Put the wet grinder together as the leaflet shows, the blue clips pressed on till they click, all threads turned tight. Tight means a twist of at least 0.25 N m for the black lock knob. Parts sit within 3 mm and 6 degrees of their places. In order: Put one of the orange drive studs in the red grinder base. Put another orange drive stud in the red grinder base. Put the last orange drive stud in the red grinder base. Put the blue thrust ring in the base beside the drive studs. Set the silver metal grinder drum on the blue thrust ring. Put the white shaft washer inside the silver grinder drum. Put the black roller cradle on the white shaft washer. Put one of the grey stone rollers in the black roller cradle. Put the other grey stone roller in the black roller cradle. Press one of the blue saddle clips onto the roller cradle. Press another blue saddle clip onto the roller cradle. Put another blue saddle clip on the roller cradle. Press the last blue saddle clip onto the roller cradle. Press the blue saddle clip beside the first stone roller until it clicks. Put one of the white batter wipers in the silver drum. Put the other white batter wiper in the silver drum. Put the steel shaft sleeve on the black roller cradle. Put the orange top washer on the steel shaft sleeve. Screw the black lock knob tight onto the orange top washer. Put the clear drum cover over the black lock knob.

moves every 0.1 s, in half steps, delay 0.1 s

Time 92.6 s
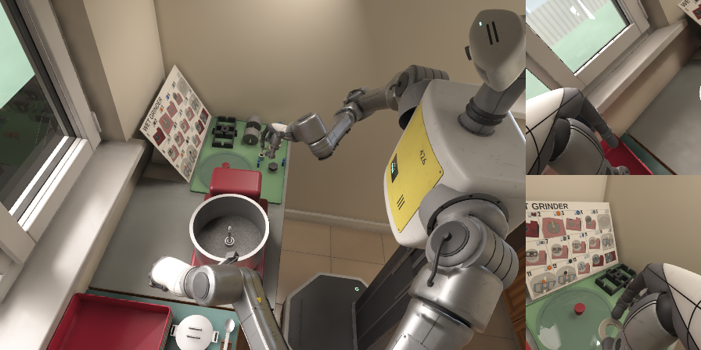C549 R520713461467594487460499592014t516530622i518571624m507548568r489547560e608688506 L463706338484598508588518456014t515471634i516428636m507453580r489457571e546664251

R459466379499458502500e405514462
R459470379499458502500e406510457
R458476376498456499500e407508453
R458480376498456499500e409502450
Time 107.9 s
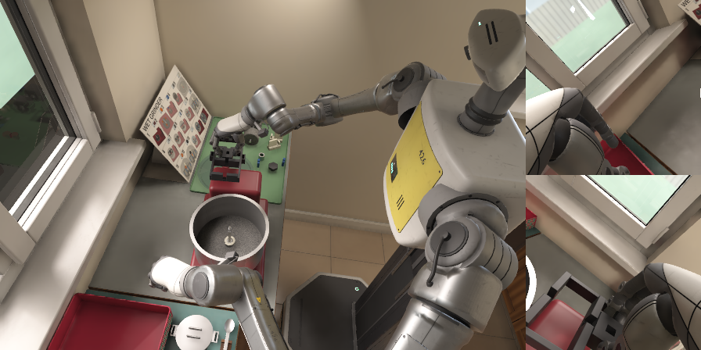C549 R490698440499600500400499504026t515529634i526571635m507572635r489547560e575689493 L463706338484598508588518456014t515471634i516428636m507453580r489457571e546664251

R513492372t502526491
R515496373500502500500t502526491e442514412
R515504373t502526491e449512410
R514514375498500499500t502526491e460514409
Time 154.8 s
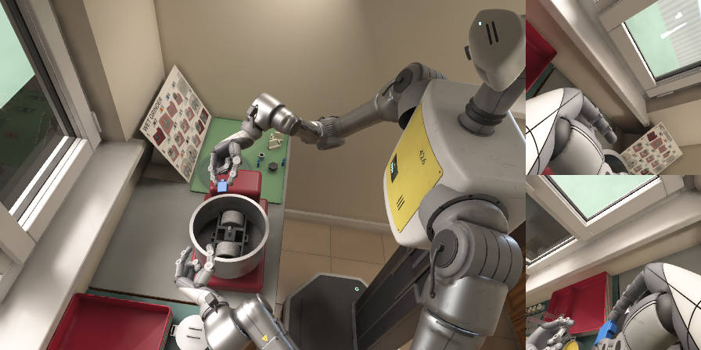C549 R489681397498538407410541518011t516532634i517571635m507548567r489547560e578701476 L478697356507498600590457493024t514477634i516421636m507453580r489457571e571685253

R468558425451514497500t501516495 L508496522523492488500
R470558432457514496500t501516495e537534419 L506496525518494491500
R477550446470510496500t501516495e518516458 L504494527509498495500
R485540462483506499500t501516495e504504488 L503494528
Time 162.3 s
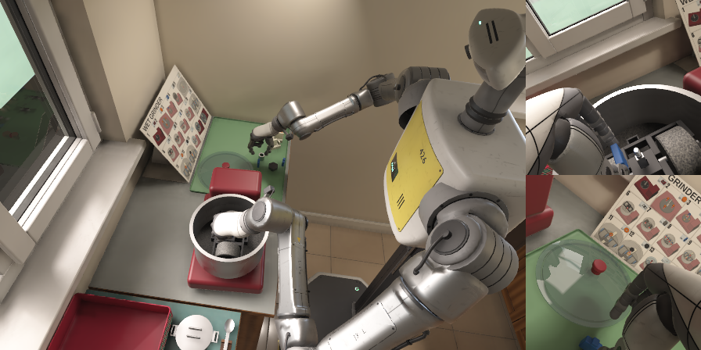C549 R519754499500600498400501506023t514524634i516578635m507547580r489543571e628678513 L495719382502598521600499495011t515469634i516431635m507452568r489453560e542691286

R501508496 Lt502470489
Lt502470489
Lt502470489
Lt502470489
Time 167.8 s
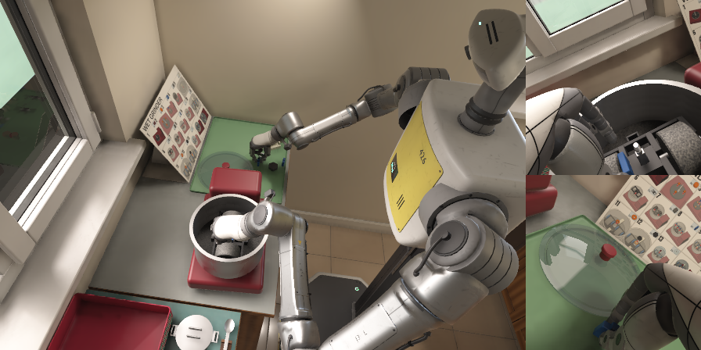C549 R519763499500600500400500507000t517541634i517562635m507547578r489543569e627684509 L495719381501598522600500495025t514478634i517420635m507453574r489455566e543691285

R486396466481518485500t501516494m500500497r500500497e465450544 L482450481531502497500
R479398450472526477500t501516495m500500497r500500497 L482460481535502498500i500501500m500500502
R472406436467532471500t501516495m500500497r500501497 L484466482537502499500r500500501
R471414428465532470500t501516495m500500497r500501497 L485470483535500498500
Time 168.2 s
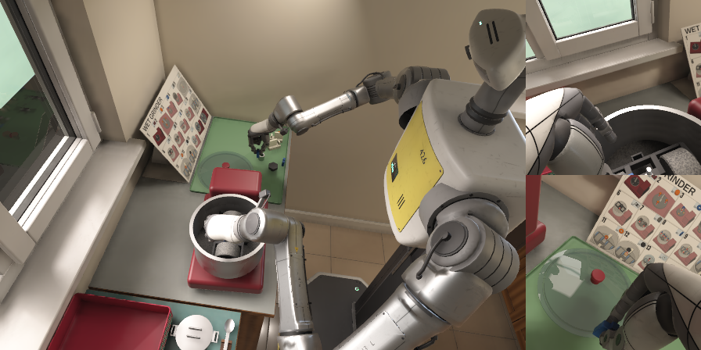C549 R517743492509599487402511519000t517541634i518561635m507547574r489543565e622675516 L491709379503591541600499494025t514478634i516420635m507453579r489457571e545689277

R469420424464532471500t501516494m500500497r500501497 L487474484537500496500
R468426418463532470500t501516494m500500497 L489476486538502497500
R467430414464532468500t501516494m500500497r500501498 L489480486537502499500e536500468
R466436411465532470500t501515494i502483493m500501498 L489482486535500498500
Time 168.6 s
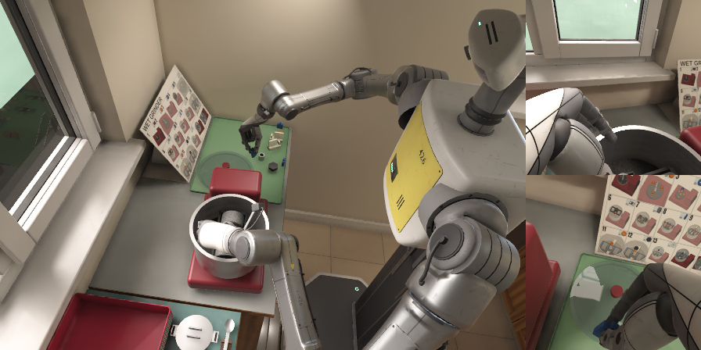C549 R511727476522588459414538534000t517542634i518562635m507547570r489545562e607674517 L488703377505578563600499493025t514478634i516421635m507453580r489456571e553689269

R465440410464534471500t501515494m500501498r500502499 L487482487537500496500
R466444408464534471500t502515494 L490484490538502497500
R467448407464532471500t502516494i503484494 L492486491537502499500
R469452405464532471500t502516494 L490486490535500498500
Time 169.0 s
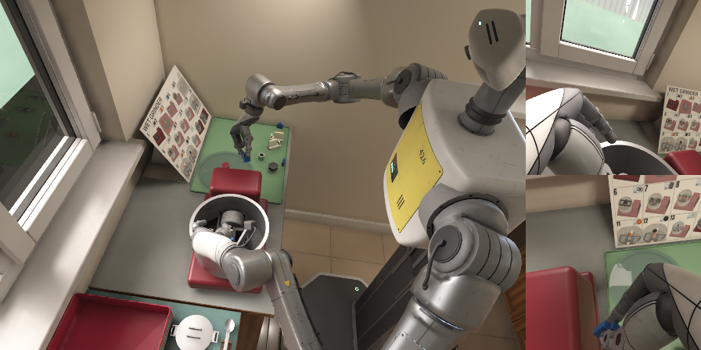C549 R504714456526569432434564540000t517541634i517561635m507548568r489547560e591678511 L485698376508559581600499491025t514478634i516421635m507453580r489456571e560690264

R468456402464532471500t502516494 L489486491535500498500
R468460402464532471500t502516495 L488488493537500496500
R468464400466532472500t501516495 L487492497537500496500
R468470400466532472500t501516494 L487496500535502498500
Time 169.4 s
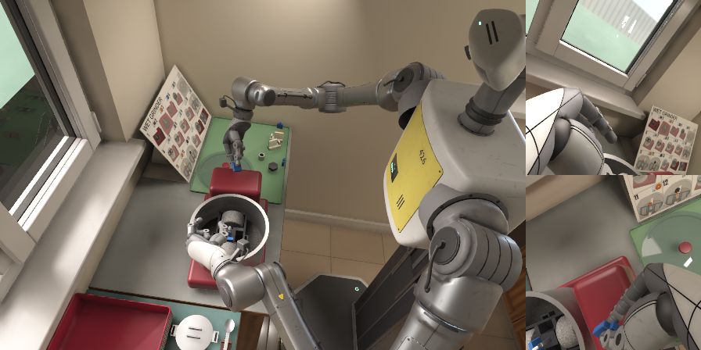C549 R496703435520544412459585533000t517541634i518561635m507548568r489547560e579683501 L483695375509536593600499490025t514478634i516421635m507453580r489456571e565691262

R469474395466532472500t501516494 L490502502535502498500
R469480395464532471500t502516494 L492510507532500498500
R470486396466530475500t501515494 L497514510527500499500
R471494402471528479500t502515494 L500516516521500499500
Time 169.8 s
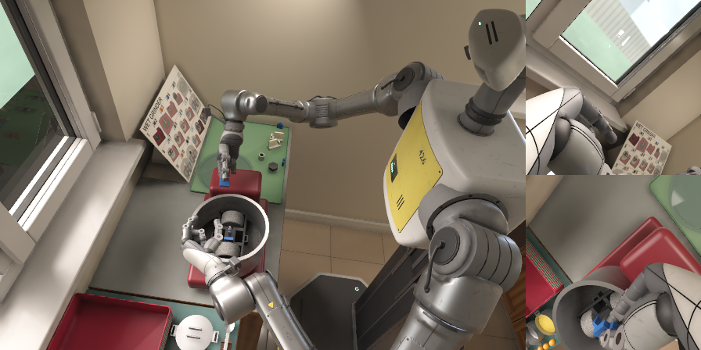C549 R489697413505518402485597517000t517541634i518562635m507548568r489547560e571690488 L480694375511511599599500489025t514478634i516421635m507453580r489456571e564691262

R475500416478522482500t502515494 L503512518514500498500
R483502435486514489500t502515494 L507506523
R490502461494508495500t502515495 L506498521
R497502485t502515495
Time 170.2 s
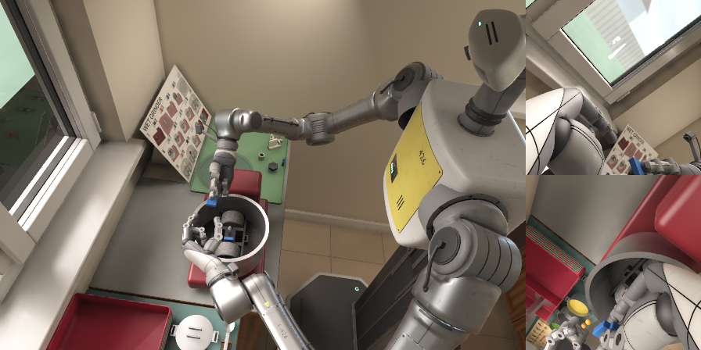C549 R482696395490502400499600502000t517541634i518561635m507548568r489547560e568697475 L480697379511500599599500489025t514478634i516421635m507453580r489456571e563692265

R501500498t502516495 L503498505
Rt502516494
hold
hold
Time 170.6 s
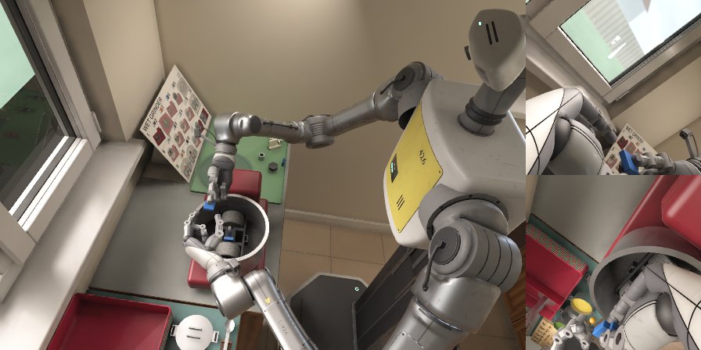C549 R482696393489501401500600501000t517541634i518561635m507548568r489547560e567697473 L480697381511500599599500489025t514478634i516421635m507453580r489456571e563694267

hold
R505500504 L503498503
hold
hold
hold
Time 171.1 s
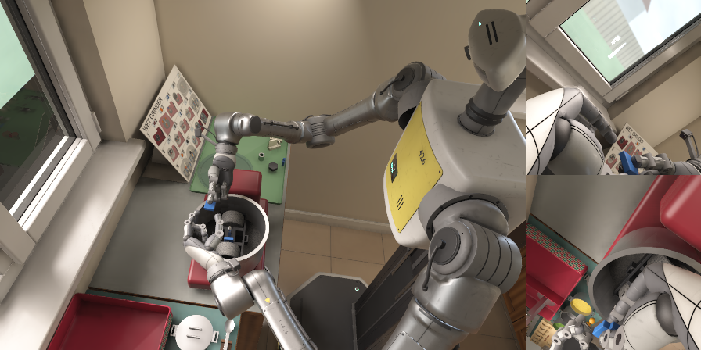C549 R482697393489501401500600501000t517541634i518561635m507548568r489547560e568697474 L480697381511500599599500489025t514478634i516421635m507453580r489456571e563694267

L504498511498502506500
L505500522496504512500
L505500529497504510500
L506498528
L506498518499500502500
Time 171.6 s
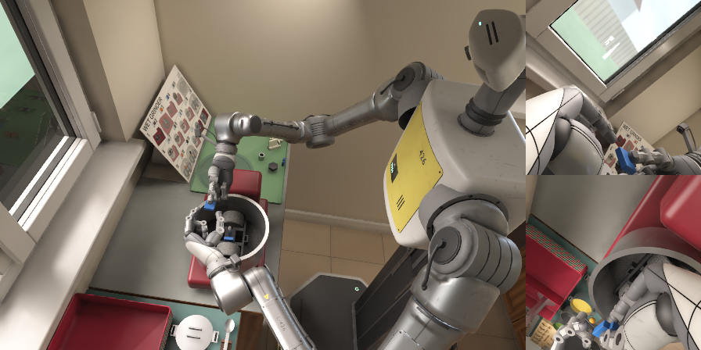C549 R482697393489501401500600501000t517541634i518561635m507548568r489547560e568697474 L481697384513503599599505487025t514478634i516421635m507453580r489456571e561694269

hold
hold
hold
hold
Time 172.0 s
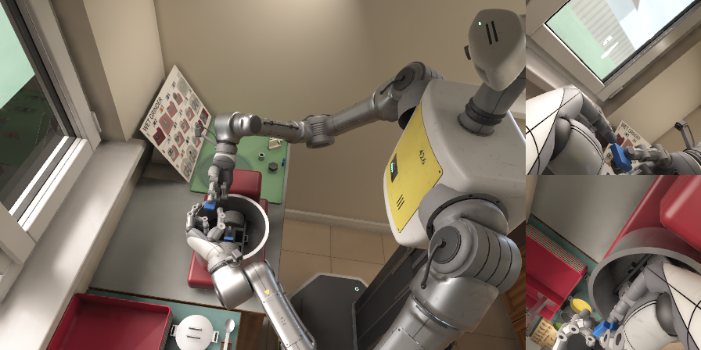C549 R482697393489501401500600501000t517541634i518561635m507548568r489547560e568697474 L481697387513503599599506487025t514478634i516421635m507453580r489456571e561695271

L502498501
Lt501497500i500503500
Lt501494501i500507500
Lt501491501i500510500
Lt502490500
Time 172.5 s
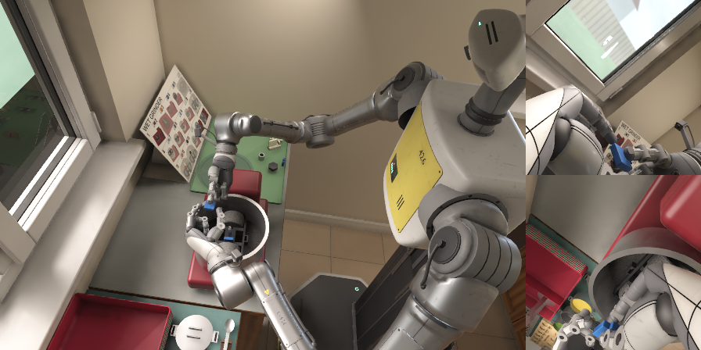C549 R482697393489501401500600501000t517541634i518561635m507548568r489547560e568697474 L481697387513503599599506487021t514476634i517424635m507453580r489456571e561696271

Lt501496500i500505500
Lt500497499i500504499
Lt501490497i502512497m500500498r500500498
Lt502482495i503518494m500500496r500500497
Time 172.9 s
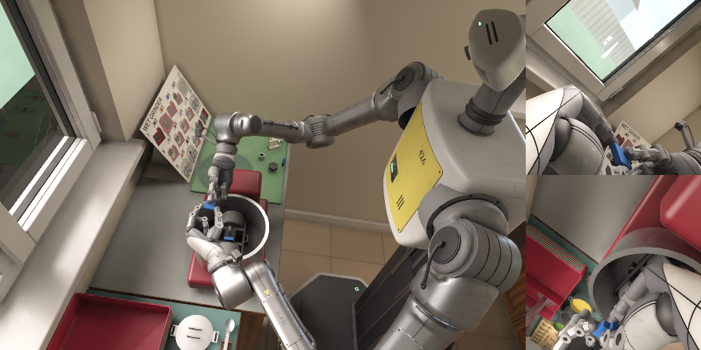C549 R482697393489501401500600501000t517541634i518561635m507548568r489547560e568697474 L481697387513503599599506487013t515470635i516429636m507453580r489456571e561696271

Lt502480494i503520493r500500497
Lt502480494i503521493m500500497r500500497
Lt502480494i503520493m500500497r500500497
Lt502480494m500500497r500500497
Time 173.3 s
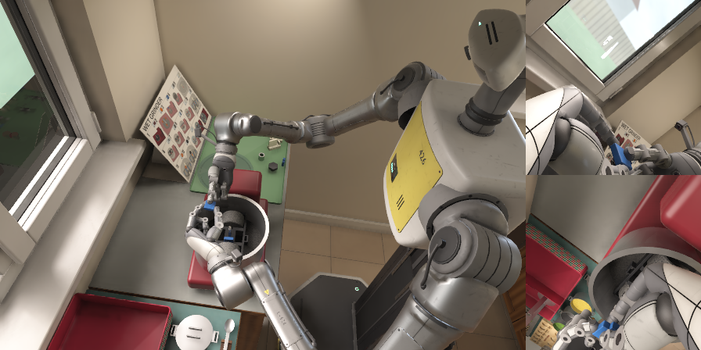C549 R482697393489501401500600501000t517541634i518561635m507548568r489547560e568697474 L481697387513503599599506487011t515469634i517431635m507453576r489456568e561696271

Lt502480494m500500497r500499497
Lt502480494m500500497r500499497
Lt502480494m500500497r500499497
Rt501508497i501492497 Lt503472490i504528489m500500497
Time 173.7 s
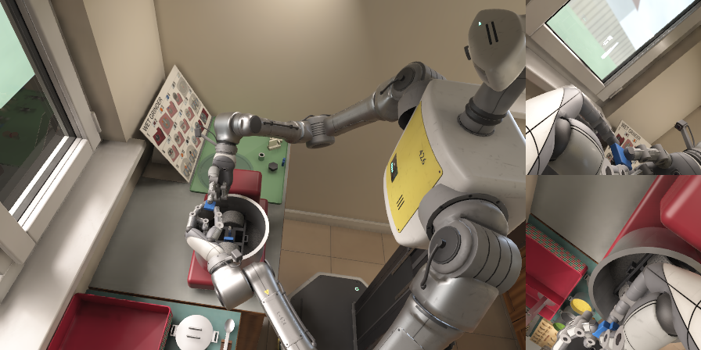C549 R482697393489501401500600501000t517541634i518561635m507548568r489547560e568697474 L481697387513503599599506487011t515469634i517431635m507453572r489455564e561696271

Rt500501500i500499500 Lt503470489i504530488m500499497r500499498
R503498505t500499500i500501500 Lt503469488
R504498514 Lt503470488i503530487m500499499r500499499
R506496533t500501500i500501500 L503498497t503470489
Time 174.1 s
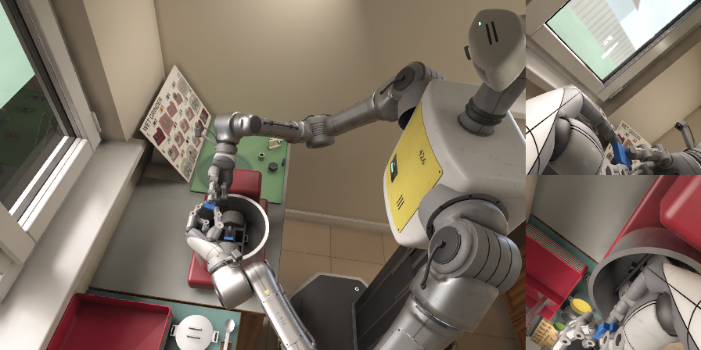C549 R482697393489501401500600501000t517539635i518562636m507548568r489547560e568697474 L481697387513503599599506487010t515468634i522431636m507452568r489454561e561696271

R511490560500498503500t500501499i500502500 L500498487t504471489i499531486
R519488582501488511500t499496499i499505500m500500501 L499492482497500500500t504470489
R531492592504476524500t499491500i499508500m500500502r500498505 L502482481489500501500t504470489
R540498591506466533500t498489500i499511500m500499508e527480553 L508478486480500502500t505470488i505530487
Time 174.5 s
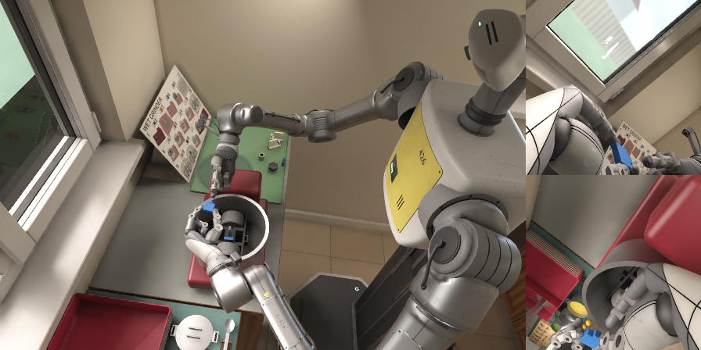C549 R484695404492501400497600501002t517538634i518565635m507548568r489547560e571695481 L481697384513504599599506487011t515469634i517431635m507451568r489454561e561694269

R540504581507462536500t498489500i499511500m500499505r500499506 L515480494475498503500t505469488
R537512571508460538500i499507500m500499507r500499506 L519488502470498502500t505469488
R538516567508458538500m500500506 L521500506468498502500t505470488
R537518566507458539500r500499503 L520506511465498502500t505470488
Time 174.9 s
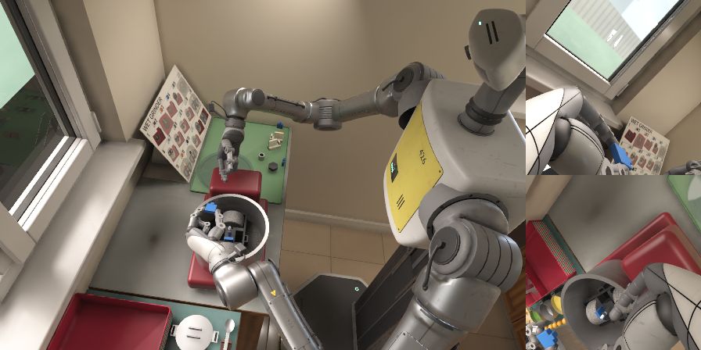C549 R493697422516507402471596502021t514525634i516577635m507547575r489545568e577691491 L483694383512521597599504487011t515469634i516431635m507451568r489454561e565696269

R537520566507460539500 L518510512465498502500t505470488
R540522565509460540500 L517510514465498502500t505470488
R541522561508460538500r500500501 L517514514463498504500t504470488
R542524560508460538500 L517514517463498504500t504470488
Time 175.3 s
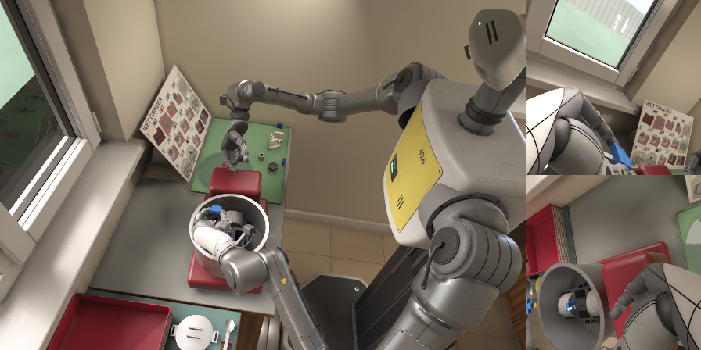C549 R501702436540521411445584495023t514524634i516578635m507547580r489544571e582688498 L486697385510545589599503488011t515469634i516431635m507451568r489454561e564698273

R542526560508460538500 L516514515465498502500t504470489
R540526558509460540500 L516514515465498502500t504470489
R540526558509460540500e526496516 L514514514465498502500t504470489e457490524
R543526558508460538500 L516514515465498502500t504470488e453488529
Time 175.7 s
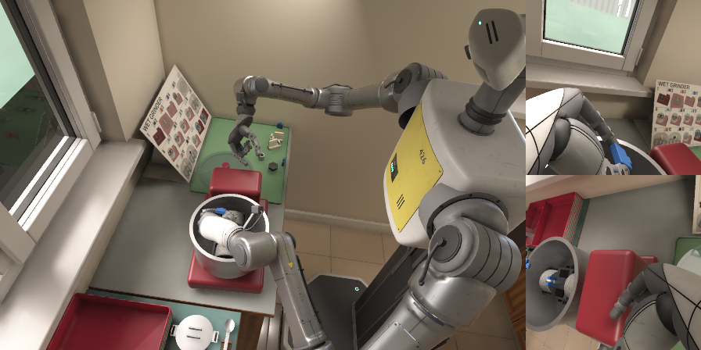C549 R510708450555539426428566481023t514523634i516578635m507547580r489544571e589685504 L489702388507567574599501489011t515469634i516431635m507451568r489454561e559698278

R544528556508460538500 L516516515465498502500t504470488e454488535
R543530555508460538500 L514516514463498501500t504470488
R543532555508458538500 L514516514463498501500t504470489
R544532554508460538500 L514518514465498502500t504470489
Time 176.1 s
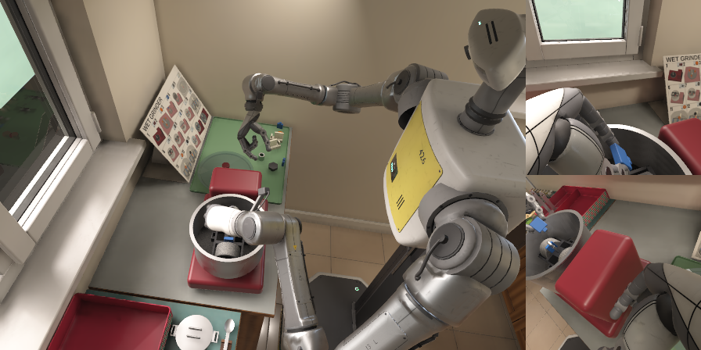C549 R519715463560559446420546462023t514523634i516578635m507547580r489544571e596684507 L492706390505584555600500491011t515469634i516431635m507451568r489454561e550696285

R544532554509460540500 L513518516463498504500t504470489
R545534552509460540500 L511518514463498504500t504470488
R545536552508460538500 L511518514465498502500t504470488
R547538553508460538500 L513520513466498501500t504470489
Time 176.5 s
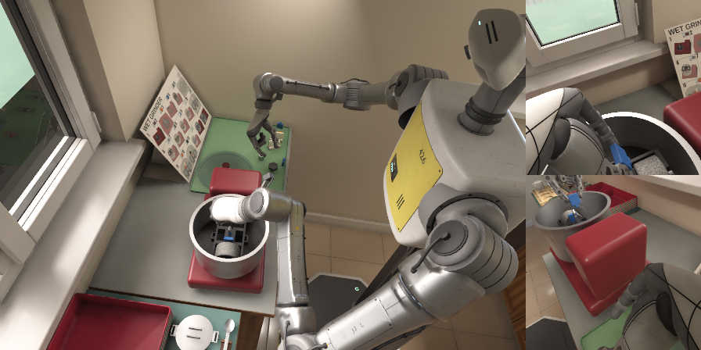C549 R528724476552578466423526441023t514523634i516578635m507547580r489544571e607683510 L494711393502595531600500493011t515469634i516431635m507451568r489454561e542694295

R545540552508460538500 L511520512466498501500t504470489e466484555
R545544549508460538500 L510522510470498502500t504470489e471484549
R544546548510460539500 L507524508475498503500t504470489
R545548546510460539500 L505526504482498501500t504470489
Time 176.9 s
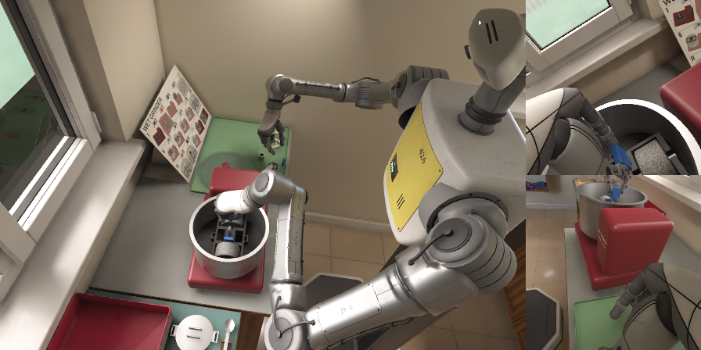C549 R536733488536592484438510422023t514523634i516578635m507547580r489544571e618682511 L496716395501600508600500494011t515469634i516431635m507451568r489454561e536692305

R543550545508460538500 L504526501t504470489
R540560543507462536500 L504522498t503470489
R534570538506466533500e531516481 L503512497t503470489
R527568527507474523500e516520480 Lt503470489
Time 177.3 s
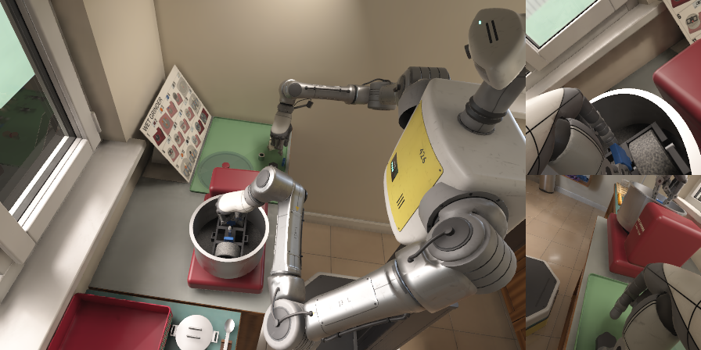C549 R544745499512599496461501408023t514523634i516578635m507547580r489544571e629682510 L496721395500600500600500495011t515469634i516431635m507451568r489454561e536692309

R516560513504486514500 L501500498t503470489
R505540504503494505500 Lt503470489
R501516498 Lt503470489
Lt503470489
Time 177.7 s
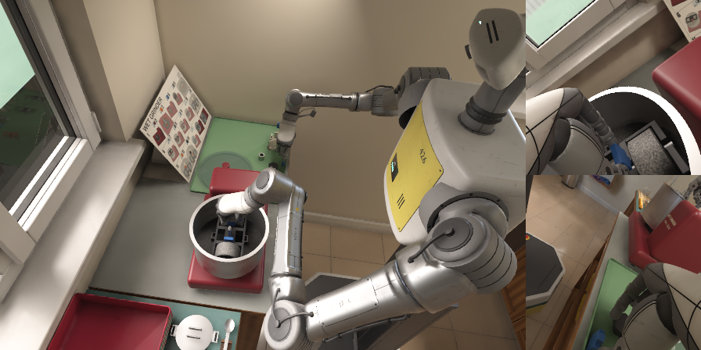C549 R547758503500600499472499404023t514523634i516578635m507547580r489544571e631686507 L496722395500600500600500495011t515469634i516431635m507451568r489454561e536692309

Lt503470489
Lt503470489
R501498498 Lt503470489
Lt503470489
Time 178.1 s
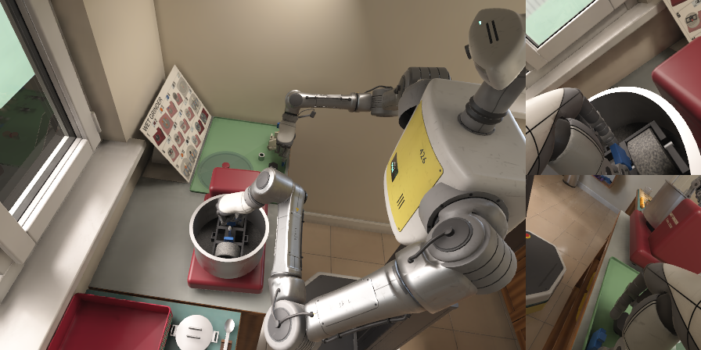C549 R547758503500600500472500404023t514523634i516578635m507547580r489544571e631686506 L496722395500600500600500495011t515469634i516431635m507451568r489454561e536693309

R500498497 L499498494t503470489
Lt503470489
R501498496 Lt503470489
Lt503470489
Lt503470489
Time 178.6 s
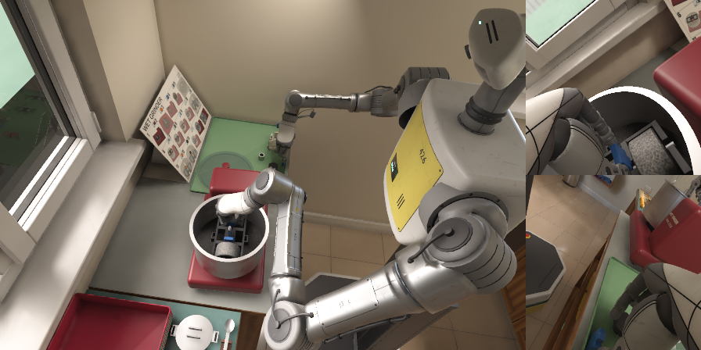C549 R546758503500600500472500404023t514523634i516578635m507547580r489544571e631686506 L496722395500600500600500495011t515469634i516431635m507451568r489454561e536692308

R501500498 L501500498t503470489
R501512498500498500500 L501506498502504501500t503470489
R498526499500496500500 L504514498504506501500t503470489
R498530499 L504520495t503470489
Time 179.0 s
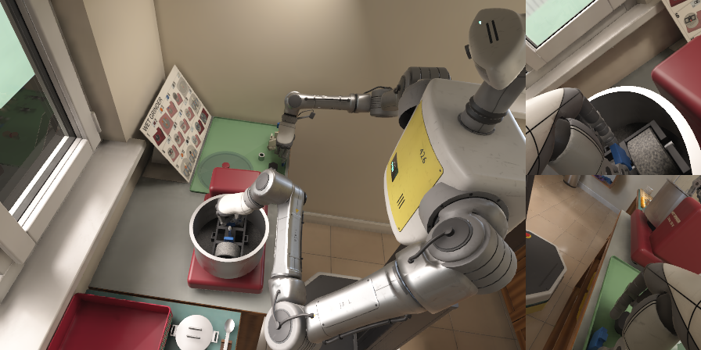C549 R547760503500600499473499404023t514523634i516578635m507547580r489544571e630686506 L496723395500600500600500494011t515469634i516431635m507451568r489454561e536693308

R501526498 L501518496t503470489
R504514498 L500510497t502470489
R503504497 Lt502470489
Lt502470489
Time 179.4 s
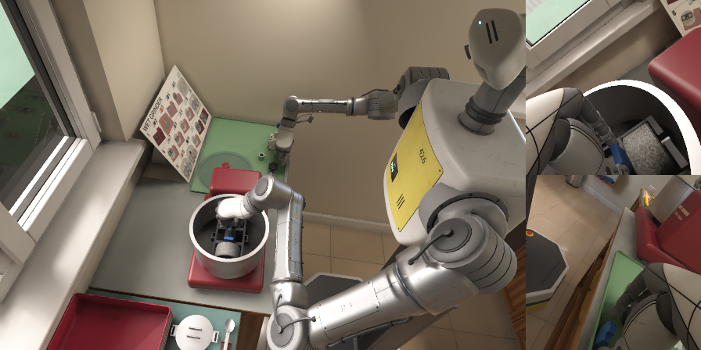C549 R546765503500600499474500403023t514523634i516578635m507547580r489544571e628688505 L496726395500600502600500493011t515469634i516431635m507451568r489454561e538694306

Lt502470489
L503500497t502470489
L503506497t502470489
L503512497t502470489
L501518498t502470489
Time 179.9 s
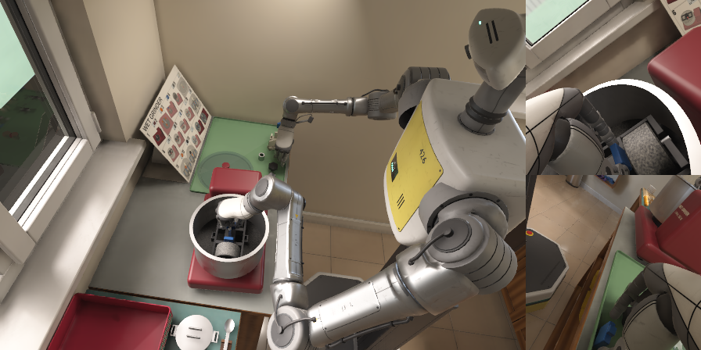C549 R546765502500600500474500403023t514523634i516578635m507547580r489544571e628688505 L496727395500600502600500493011t515469634i516431635m507451568r489454561e538694306

L501522498t502470489i506530487
L504520498t502470489
L504518498t503469489
L501508498t503470489e494498501
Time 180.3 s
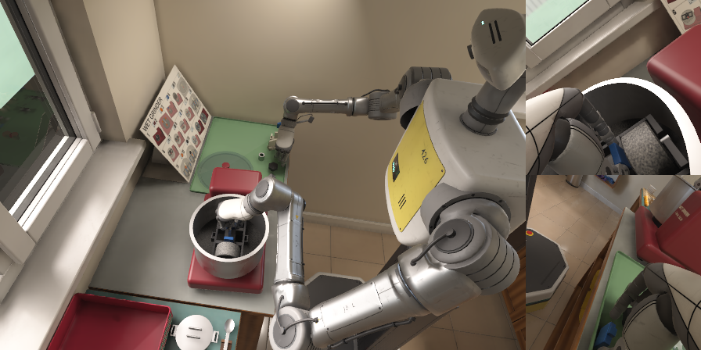C549 R547765502500600500474500403023t514523634i516578635m507547580r489544571e628688505 L496727395499600502600501493011t515469634i516431635m507451568r489454561e539694306

L501496498t503470489
L503492500498498499500t503469489
L503490500t503469489
Lt503469488
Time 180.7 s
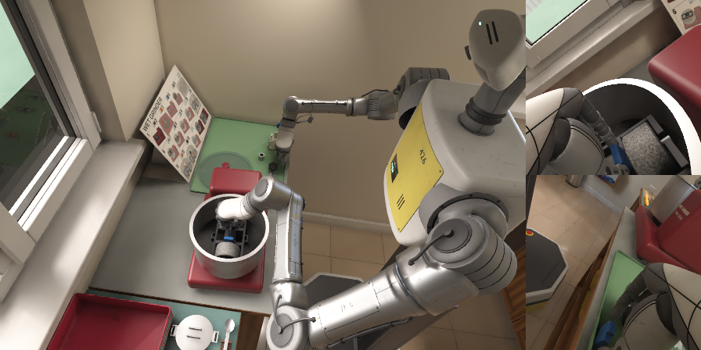C549 R546765503500600500474500403023t514523634i516578635m507547580r489544571e628688505 L496727395500600501600500493011t515469634i516431635m507451568r489454561e537694306

Lt503469488i505529488
Lt503469488
L503492500t503469488
Lt504469488i501530487
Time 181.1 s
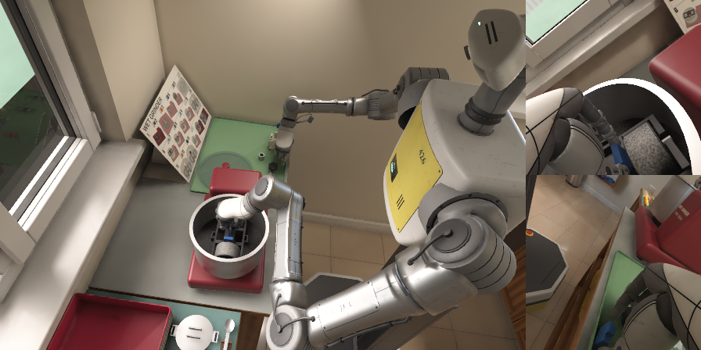C549 R546765502500600500474500403023t514523634i516578635m507547580r489544571e628688505 L496727394500600501600500494011t515469634i521431636m507451568r489454561e537694307

Lt504469488
L501498498500500500500t504469488
Lt504469488
Lt504469488
